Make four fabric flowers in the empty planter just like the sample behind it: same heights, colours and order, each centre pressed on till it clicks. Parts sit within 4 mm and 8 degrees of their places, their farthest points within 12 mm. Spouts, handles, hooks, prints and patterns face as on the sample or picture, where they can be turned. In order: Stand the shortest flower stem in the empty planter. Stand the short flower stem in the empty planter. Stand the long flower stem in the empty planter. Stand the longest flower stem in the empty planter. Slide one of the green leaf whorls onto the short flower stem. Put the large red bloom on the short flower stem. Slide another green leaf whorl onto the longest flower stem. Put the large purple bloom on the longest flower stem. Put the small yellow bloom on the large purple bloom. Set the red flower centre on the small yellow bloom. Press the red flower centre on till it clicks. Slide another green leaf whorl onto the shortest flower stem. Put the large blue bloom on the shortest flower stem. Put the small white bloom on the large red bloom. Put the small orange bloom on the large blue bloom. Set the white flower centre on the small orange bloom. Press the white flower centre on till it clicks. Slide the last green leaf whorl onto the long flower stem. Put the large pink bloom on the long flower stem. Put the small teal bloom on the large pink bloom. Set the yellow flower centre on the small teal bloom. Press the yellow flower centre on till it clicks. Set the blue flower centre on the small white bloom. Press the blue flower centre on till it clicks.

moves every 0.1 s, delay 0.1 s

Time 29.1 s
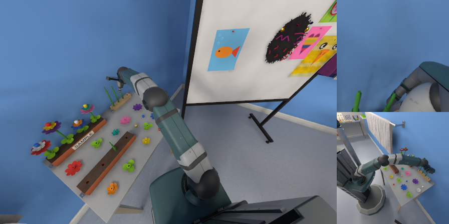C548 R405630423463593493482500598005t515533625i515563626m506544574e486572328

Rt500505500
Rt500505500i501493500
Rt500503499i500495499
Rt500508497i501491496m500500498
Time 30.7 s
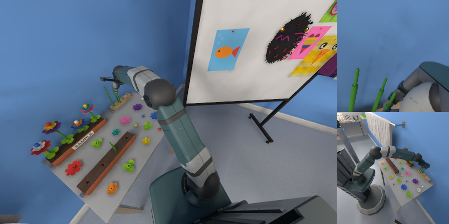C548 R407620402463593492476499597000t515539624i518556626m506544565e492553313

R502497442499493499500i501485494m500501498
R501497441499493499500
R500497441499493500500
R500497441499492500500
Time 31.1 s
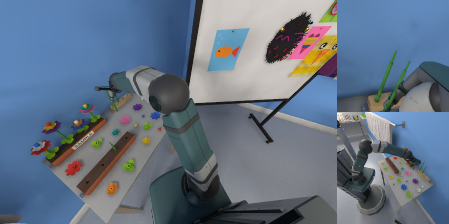C548 R408618379464593488468499595000t515538625i517556626m506545563e499543300

R500498441500492500500
R499498441500491500500
R499498440499491499500
R498498440499490499500
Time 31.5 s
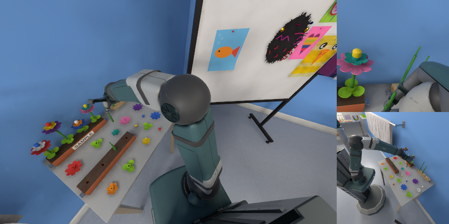C548 R409618355465593485457499590000t515538625i517556626m506545563e506536288

R498498440499490499500t504514495
R498498440499489500500
R497498440499489500500
R497498440499488500500
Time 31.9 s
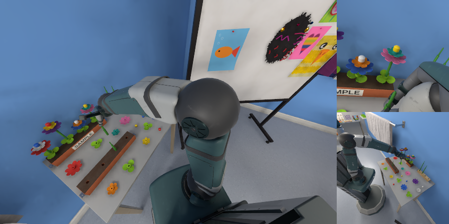C548 R409617331469593480445499584000t516538625i517556626m506545563e514533279

R496498440499488500500
R496498439500487500500
R495499439500487500500
R495499439499487500500
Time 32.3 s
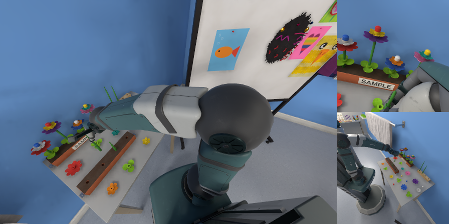C548 R409616308472593475432499573000t517538625i517556626m506545563e520532273

R495499440499487499500
R495500443499487499500
R495501455499490500500
R496502469499493500500
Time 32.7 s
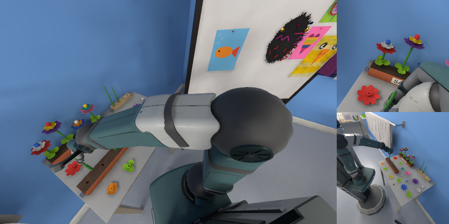C548 R408616285478593471420500560000t517538625i517556626m506545563e523532271

R497501483
hold
hold
Rt501514495
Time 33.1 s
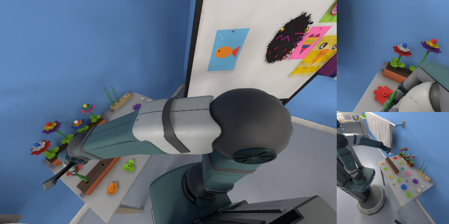C548 R407617277480593469416500555000t517538625i517556626m506545563e523532271

R500500499
hold
R499502499501499501500
R498504497502497502500
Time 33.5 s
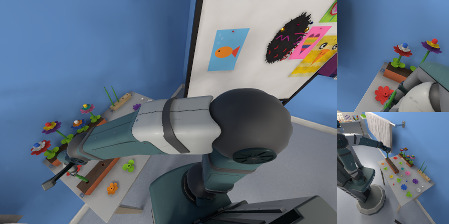C548 R407617276480593469416500555000t517538625i517556626m506545563e523532271

R497507496503496503500
R498508495503496503500
R499508497502497503500
R500506498
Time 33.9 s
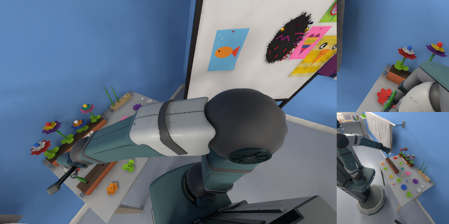C548 R406620275478593471414495550000t517538625i517556626m506545563e521532271

R501506500
R500508500
R500511500
R500514500
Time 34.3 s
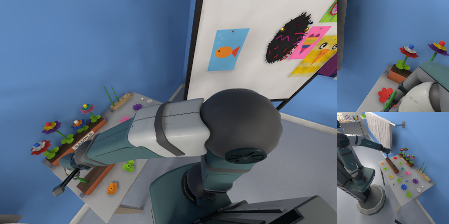C548 R406623275477593471413494550000t517538625i517556626m506545563e520532271

R500514500
R500514501
R500510500
hold
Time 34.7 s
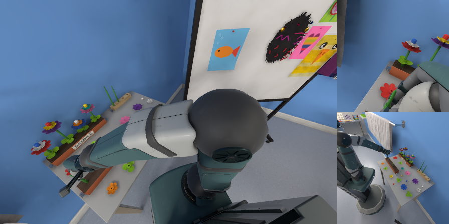C548 R406629275477593471413494550000t517538625i517556626m506545563e517532271

R501501500
hold
hold
Rt500507498i500492497
Rt500499500i500499500
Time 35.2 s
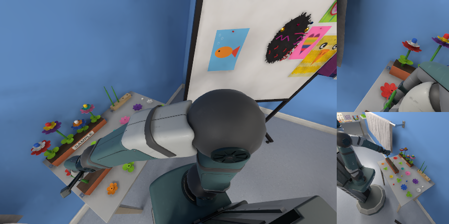C548 R406629275477593471414494550000t517538625i517556626m506545563e516532271

Rt500498500i500502500
Rt500496500i500504500
Rt500490499i500510499m500500502
Rt499490500i499510499m500497504
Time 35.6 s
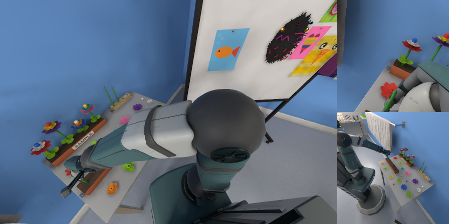C548 R406629275477593471413494550002t517535625i517559626m506545563e516532271

Rt499494499i499506499m500500506
Rt499499500m500498506
R500496501i499499500m500500503
R501491503500501500500m500500502
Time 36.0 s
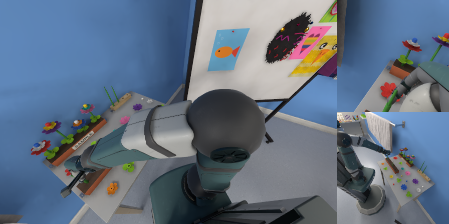C548 R406629275477593471413494550012t516528624i516566625m506543569e516532271

R502488512500503500500m500500502
R503488527500506500500
R504490542500510500500m500500502
R504491553500512500500m500500502
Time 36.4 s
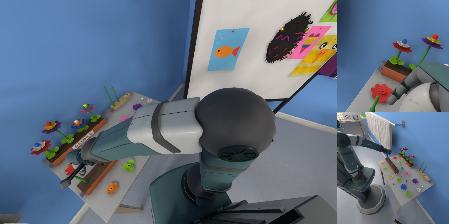C548 R406624282475593473417494555011t516528624i515566625m506543571e519532271

R503492558500513499500m500500502
R502492561500514499500m500500502
R502493562500514499500m500501502
R502492562500513500500
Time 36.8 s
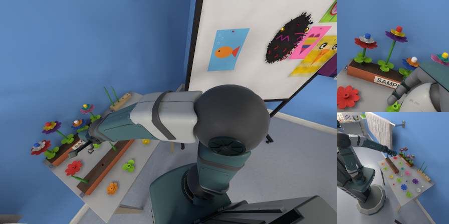C548 R407621304471593477428495569011t516528624i515566625m506543573e518532273

R502492562500513500500
R501492563499513500500
R501492563499512499500
R501492562500511499500
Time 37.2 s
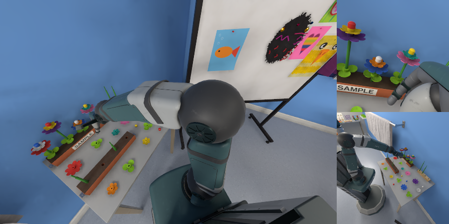C548 R407618329468593481442497581011t516528624i515566625m506543574e514533278

R501492562500511500500
R500491562499511500500
R499491562499510500500
R499491561500509500500
